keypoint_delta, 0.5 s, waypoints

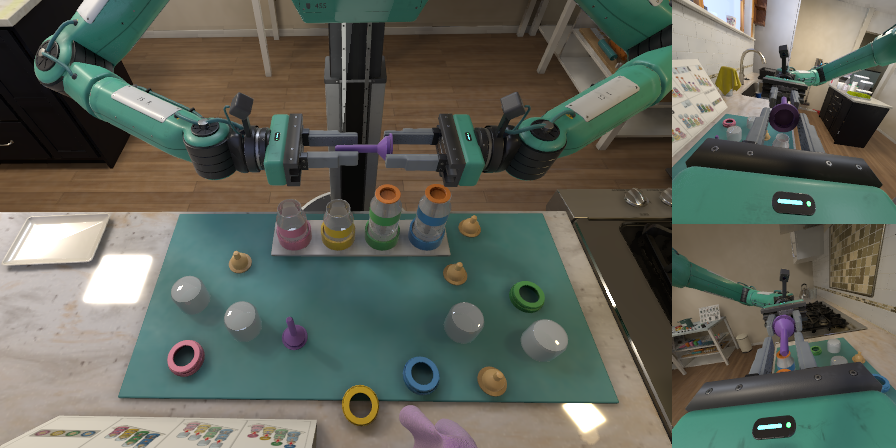R 13 382 427, 100 0 -1, -1 0 -100, 31. L 77 383 426, -100 -1 1, 1 0 100, 41. Base. Camera 668, -2 80 60, 100 2 0

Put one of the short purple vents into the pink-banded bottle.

R484500501501500508500500491 L501499500499502493500501507 B500500500
